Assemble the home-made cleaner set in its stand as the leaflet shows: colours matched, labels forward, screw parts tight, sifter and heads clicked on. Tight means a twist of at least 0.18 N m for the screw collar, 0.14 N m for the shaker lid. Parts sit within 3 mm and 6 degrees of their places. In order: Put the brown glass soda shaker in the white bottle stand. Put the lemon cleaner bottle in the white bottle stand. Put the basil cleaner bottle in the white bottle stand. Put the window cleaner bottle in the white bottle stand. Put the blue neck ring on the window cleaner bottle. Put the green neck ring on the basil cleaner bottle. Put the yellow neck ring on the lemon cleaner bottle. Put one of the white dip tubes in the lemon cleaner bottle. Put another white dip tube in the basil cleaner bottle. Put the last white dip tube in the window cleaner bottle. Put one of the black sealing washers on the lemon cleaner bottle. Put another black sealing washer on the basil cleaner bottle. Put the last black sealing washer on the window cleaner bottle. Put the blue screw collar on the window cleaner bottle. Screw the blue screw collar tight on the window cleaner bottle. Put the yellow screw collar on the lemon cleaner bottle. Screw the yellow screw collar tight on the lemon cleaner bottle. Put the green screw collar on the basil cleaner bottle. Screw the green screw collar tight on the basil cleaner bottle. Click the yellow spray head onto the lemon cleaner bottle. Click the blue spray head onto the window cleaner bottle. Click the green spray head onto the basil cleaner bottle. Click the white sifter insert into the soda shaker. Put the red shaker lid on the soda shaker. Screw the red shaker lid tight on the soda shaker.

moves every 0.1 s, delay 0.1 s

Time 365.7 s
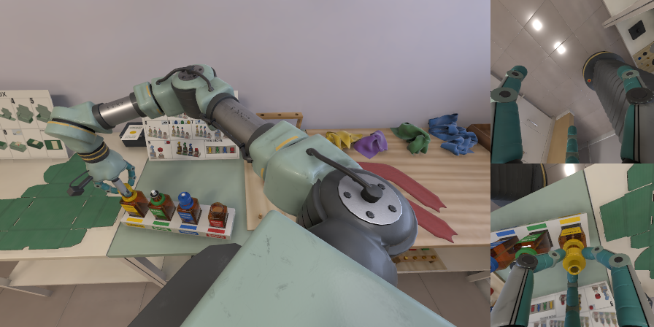C547 R409625336500600502433499574029t500480646i522513646m481512646e478553350 L382580189500600500513500599142t500582647i571459647m429459647e402546126 E448547

R501501500500546500500
R501501500500566500500
R501501500500574500500
R502501500500576500500
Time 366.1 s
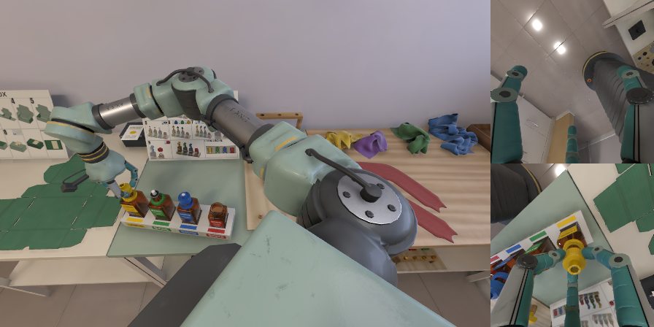C547 R409625336501600502473499596029t500480646i522512646m481512646e477555350 L382580189500600500513500599142t500582647i571459647m429459647e402546126 E448547

R502501500500577500500e500516499
R502501501500577500500
R502501501500577500500
R502501501501577500500
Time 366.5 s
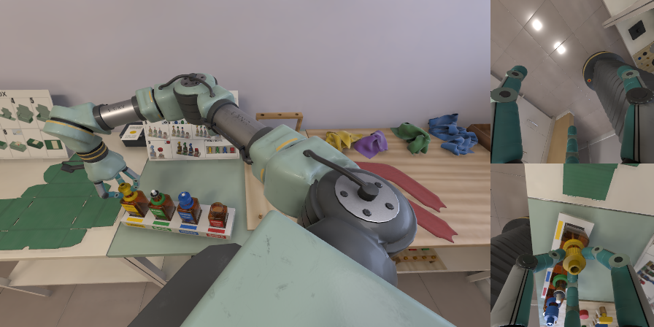C547 R409625336502600500553499585029t500480646i522512646m481512646e478559350 L382579189500600500513500599142t500582647i571459647m429459647e402545126 E448547

R503501501500577500500
R503501501500577500500e499519498
R503501501500577500500
R502502501500577500500
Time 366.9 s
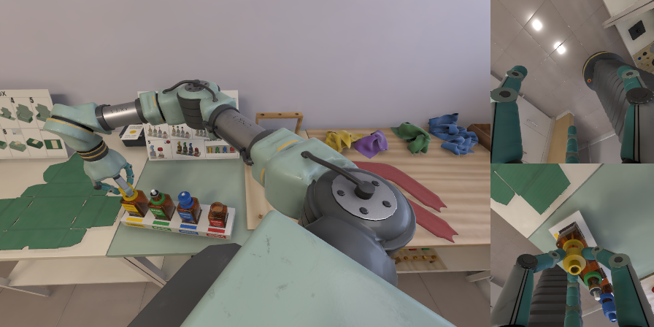C547 R409625336501600499598499517029t500480646i522513646m481512646e479564350 L382579189500600500513500599142t500582647i571459647m429459647e402545126 E448547

R502502500500577500500
R502502500500577500500
R503501500500577499500
R503501500500577499500e499520495
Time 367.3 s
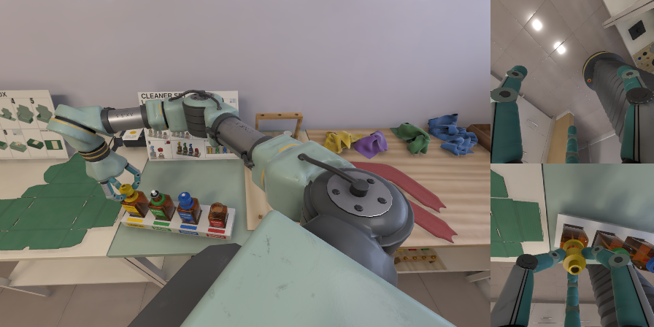C547 R409626336500600498579499439029t500480646i522513646m481512646e479569350 L382580189500600500513500599142t500582647i571459647m429459647e402546126 E448547

R503501500500577499500
R502501499500577500500e500512497
R502502499500577500500
R502501499500576500500e499501499
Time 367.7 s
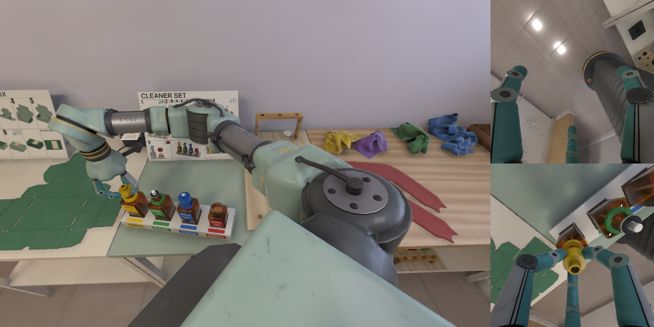C547 R409625336499600499507499400029t500480646i522513646m481512646e480573349 L382580188500600500513500599142t500582647i571459647m429459647e402546126 E448547

R503502500500576500500e498500499
R502501499500576500500e499496500
R502501500500576500500
R502501499499573500500
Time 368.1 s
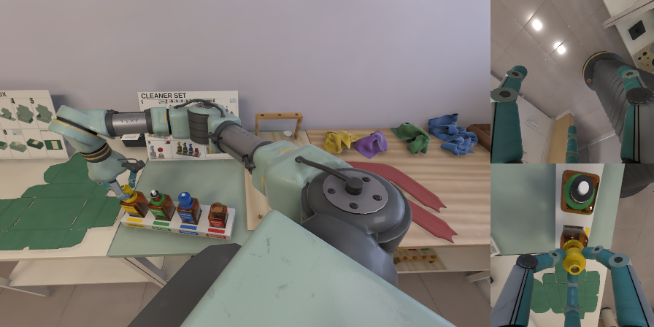C547 R409626336498600500431499427029t500480646i522513646m481512646e480573349 L382580189500600500513500599142t500582647i571459647m429459647e402546126 E448547

R502501499499566500500
R502501499499547500500
R502501499500527500500
Rt501508497m516493493
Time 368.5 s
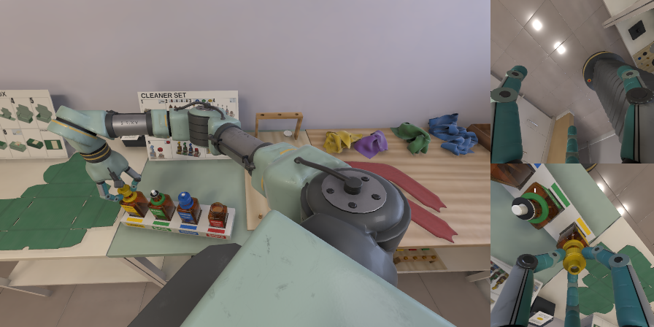C547 R410626336498600501401499485029t500480646i522513646m481512646e480575348 L382580188500600500513500599142t500582647i571459647m429459647e402546126 E448547

hold
hold
hold
R501499500
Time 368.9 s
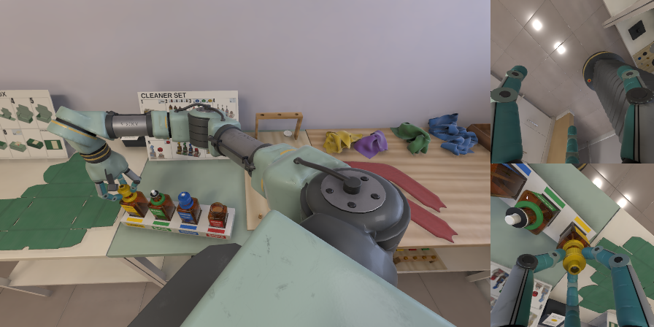C547 R410626336499600501400499491029t500480646i522513646m481512646e480576348 L382580188500600500513500599142t500582647i571459647m429459647e402546126 E448547

hold
hold
hold
R502499500
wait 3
R501500499500498500500t501506498i487496495m511496495
R501501499500493500500t500502500i496499499m503499499
R501501499500474500500t500499500i501500500m499500500e499489502
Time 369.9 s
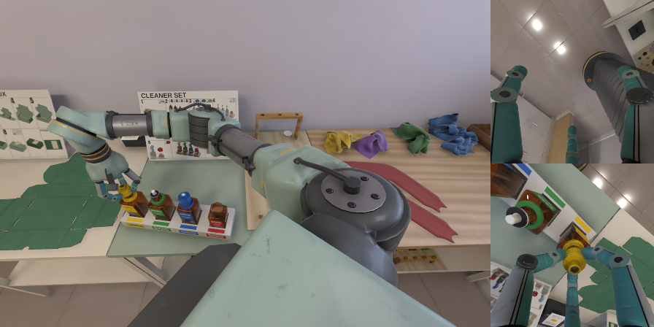C547 R410626336499600501401499489030t500480647i522513646m480512646e480575348 L382580188500600500513500599142t500582647i571459647m429459647e402546126 E448547

R501501499500453500500t500498500i502501500m499501500
R501501500500437500500t500497499i504501500m498502500
R502500500500429500500t500495500i504502500m497503500
R502498500499427500500t500493500m496503500
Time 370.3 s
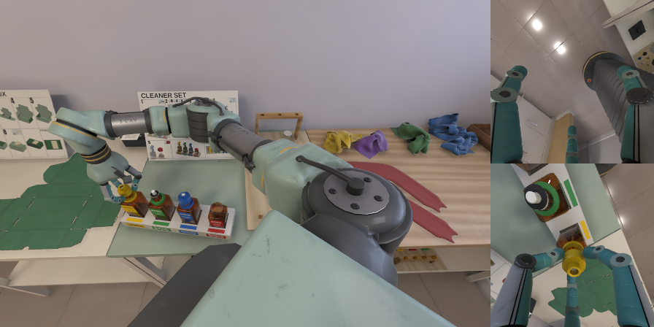C547 R409626336498600500423499436037t500476646i525514646m477513646e480570350 L382580188500600500513500599142t500582647i571459647m429459647e403546126 E448547

R502497500499427500500i501500500m496503500
R502498500500427500500m499501500
R501498501500427500500
R502499500500426500500
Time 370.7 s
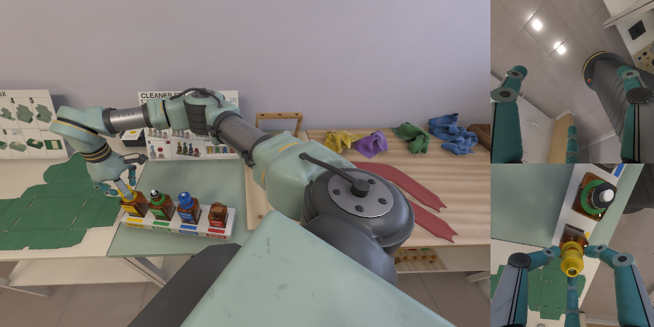C547 R410626336499600499492499400044t500471647i526515646m474515646e480565351 L382580188500600500513500599142t500582647i571459647m429459647e402546126 E448547

R501498500500426500500
R501498500500426500500
R501498500500426500500
R502499500500427500500
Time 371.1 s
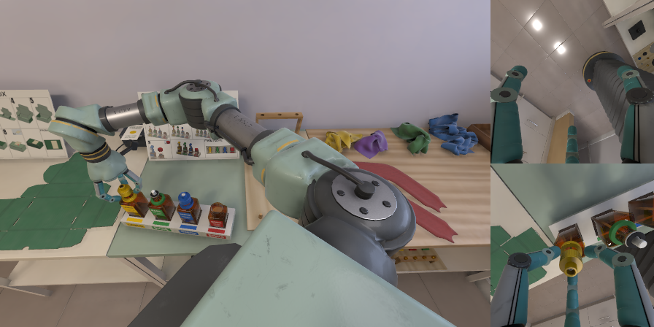C547 R409626336500600499567499426043t500471647i526515646m475515646e479560350 L382580188500600500513500599142t500582647i571459647m429459647e403546126 E448547

R502499500499427500500
R502499500499427500500
R502499500499426500500e494493496
R502498500500426500500
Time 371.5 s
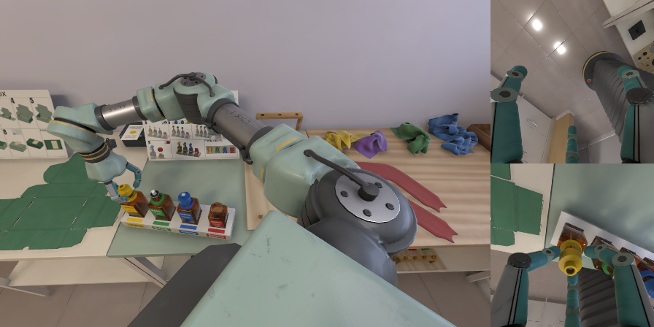C547 R410626336502600499600498497043t500471647i526515646m475515646e477556350 L382580188500600500513500599142t500582647i571459647m429459647e403546126 E448547

R501498500500426501500
R501499500500426501500
R502499500500426500500
R502499500500426500500
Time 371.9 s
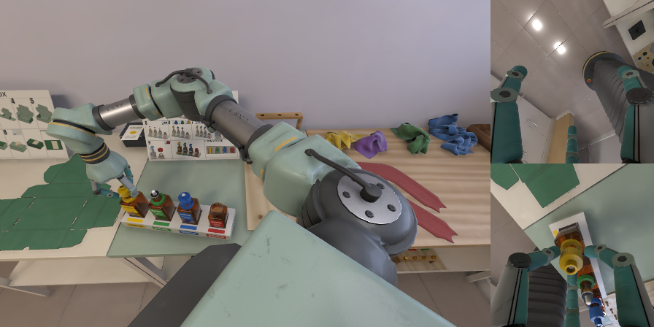C547 R410626336502600500571498570043t500471647i526515646m475515646e477553349 L382580188500600500513500599142t500582647i571459647m429459647e403546126 E448547

R502499500500426500500
R502498500500427500500
R501498500500427500500
R502499500500427500500
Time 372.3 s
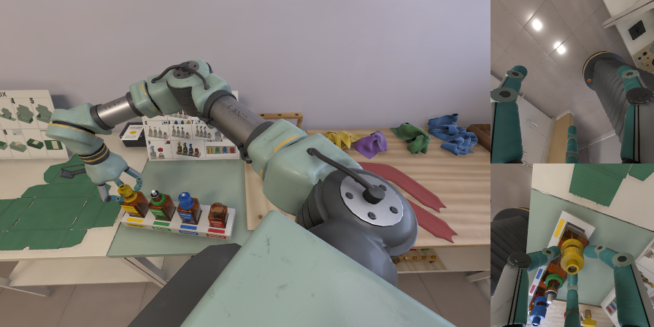C547 R410626336501600502498498600043t500471647i526515646m475515646e477550349 L382580188500600500513500599142t500582647i571459647m429459647e403546126 E448547

R502499500500426500500
R502499500500426500500
R502498500500429500500
R502499500500447500500
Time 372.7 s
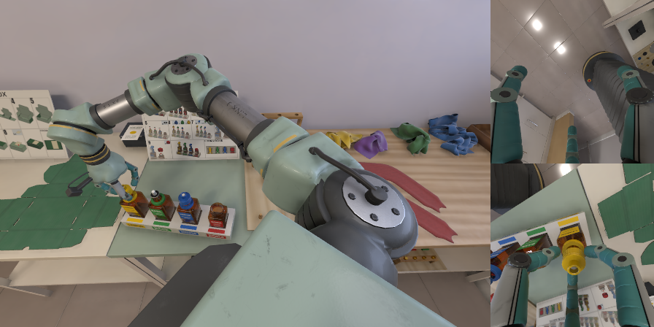C547 R410627336500600502427498568043t500471647i526515646m475515646e477547349 L382580188500600500513500599142t500582647i571459647m429459647e403546126 E448547

R502498500500468500500t500504500i497499500m503498500
R502499501500487500500t500505500i496498500m504497500
R501499501500498500500t500505500
Rt500505500i496498500m504497500
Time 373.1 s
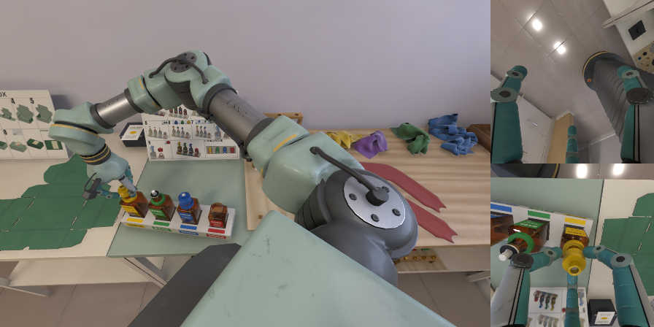C547 R410626336499600502411498545036t500475647i524513646m478513646e477547349 L382580188500600500513500599142t500582647i571459647m429459647e403546126 E448547

Rt500505500i501500500m504498500
Rt500505500i501501500m504498500
Rt500502499i496498499m503498499
R502499500t500506497i489494496m507495496
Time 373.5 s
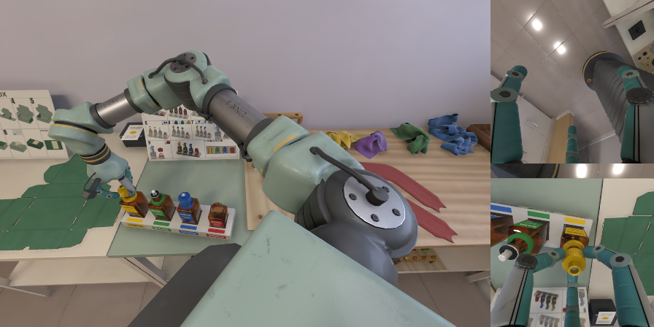C547 R409626336499600502412498547031t500478647i522513646m480512647e477547349 L382580188500600500513500599142t500582647i571459647m429459647e402546126 E448547

Rm507495496
R502499500500504500500t500508496i488494495m510494495
R502498500500523500500m510495496e498506499
R502498500500546500500
R501498500500564500500t500507497i489494496
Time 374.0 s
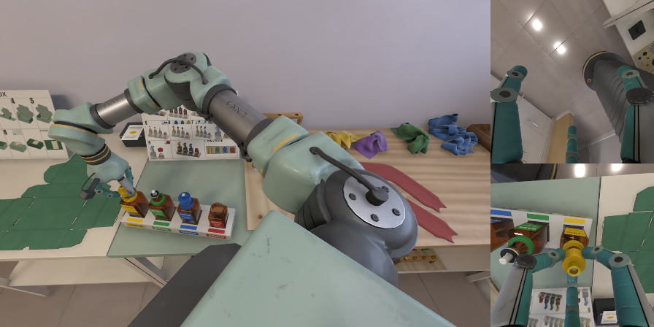C547 R410626336500600502422499562030t500479646i522512646m481512646e477548349 L382580188500600500513500599142t500582647i571459647m429459647e403546126 E448547

R501498500500573500500
R501499500500575500500
R502499500500576500500t500509497i487494495m510493495
R502499500500576501500t500510496i485493494m512492494
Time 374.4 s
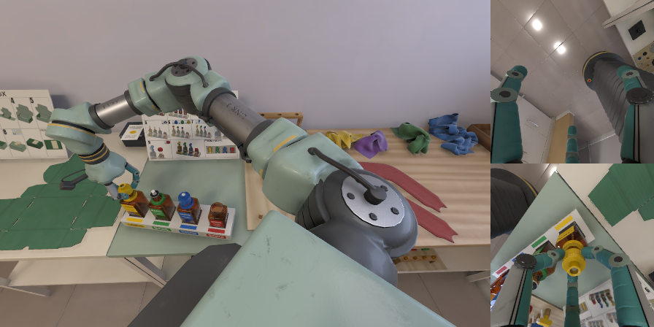C547 R410626336501600501491499600030t500479646i522512646m481512646e476550348 L382580188500600500513500599142t500582647i571459647m429459647e403546126 E448547

R502499500500576501500t500511495i484493493m513492493
R502499500500576500500
R502499500500576500500e499513500
R502499500500576500500
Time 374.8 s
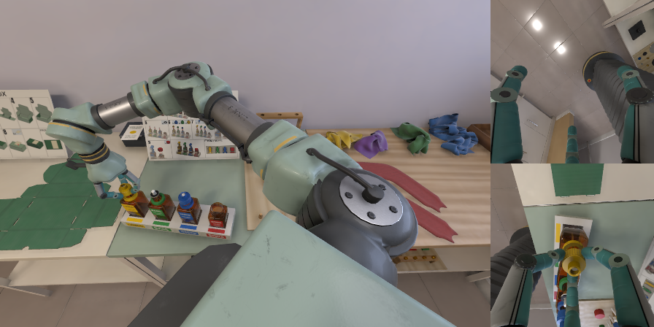C547 R410626336502600500567499574029t500479646i522512646m481511646e477552349 L382580188500600500513500599142t500582647i571459647m429459647e403546126 E448547

R502499500500577500500
R502499500500577500500
R502499500500576500500
R502499500500576500500
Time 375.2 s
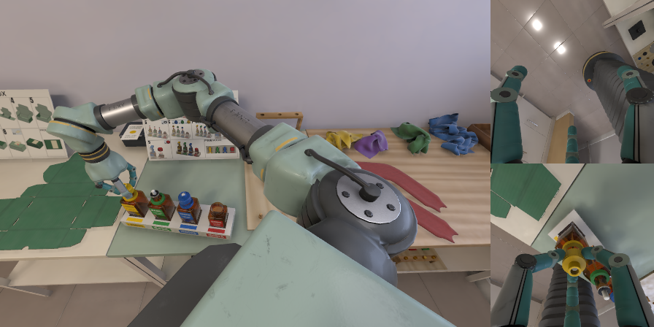C547 R410626336501600499600499499029t500479646i522512646m481511646e478556350 L382579188500600500513500599142t500582647i571459647m429459647e403545126 E448547

R502499500500576500500
R502499500500576500500e501516500
R502499500500576500500
R502499500500576500500
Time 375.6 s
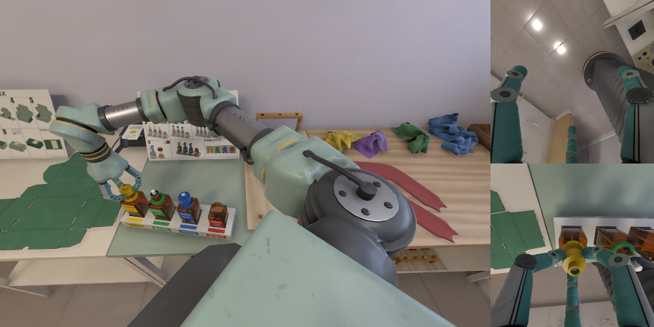C547 R410626336500600498567499426029t500479646i522512646m481511646e479560350 L382580188500600500513500599142t500582647i571459647m429459647e403546126 E448547

R502499500500576500500
R502499500500576500500
R502499500500576500500
R502499500500576500500
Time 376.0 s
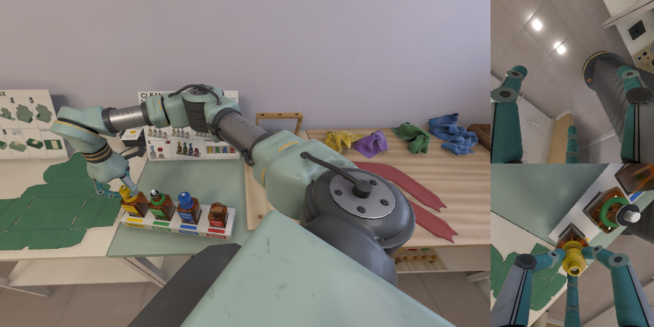C547 R410627336499600499490499401029t500479646i522512646m481511646e480565351 L382580188500600500513500599142t500582647i571459647m429459647e403546126 E448547

R502499500500576500500
R502499499500576500500
R501499499500576500500e496520493
R501499499500576500500
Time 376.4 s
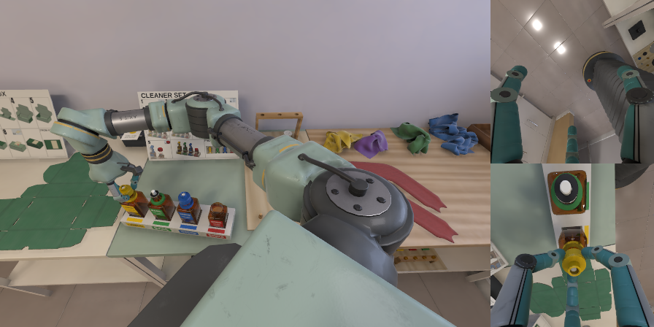C547 R410627336498600500420499441029t500479646i522512646m481511646e480570350 L382580188500600500513500599142t500582647i571459647m429459647e403546126 E448547

R501499500500574500500
R502499500500562500500i483493493
R502499500500546500500
R502498500500526500500
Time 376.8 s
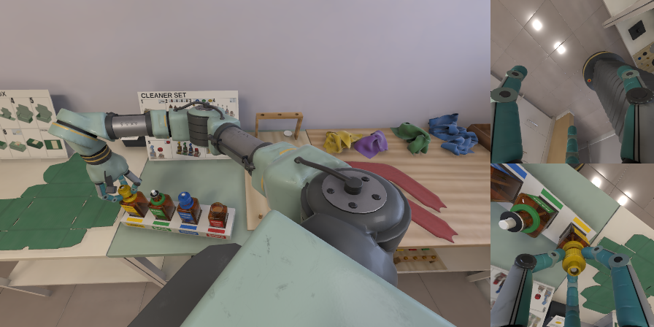C547 R410627336499600501400499508029t500479646i522512646m481511646e480575348 L382580188500600500513500599142t500582647i571459647m429459647e403546126 E448547

Rt501506497i488495495m508494496
R501498500500504500500
hold
hold
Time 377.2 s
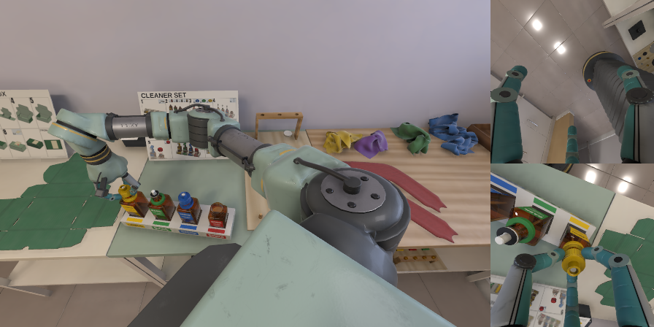C547 R410627336499600501402499519030t500478646i521512646m480511646e479576348 L382580188500600500513500599142t500582647i571459647m429459647e403546126 E448547

R502498500
R502498500500499501500t500504499i494498498m505498498
R502498500500497501500t500501500i500500501m501500500
R502498500500485500500t500498500i501501500m499501500
R502498500500464500500t500497500i502501500m498501500
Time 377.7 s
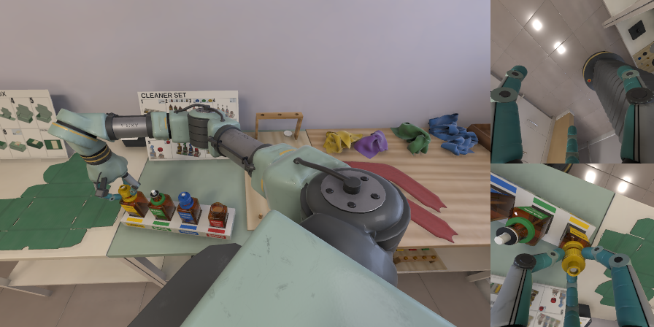C547 R410627336499600501402498517032t500478646i522513647m479511646e480576348 L382580188500600500513500599142t500582647i571459647m429459647e403546126 E448547

R502499500500445500500t500496500i503502500m497502500
R502499500500434500500t500497500i503501500
R502499500500430500500i501500500
R501498501500428500500t500498500m498501500
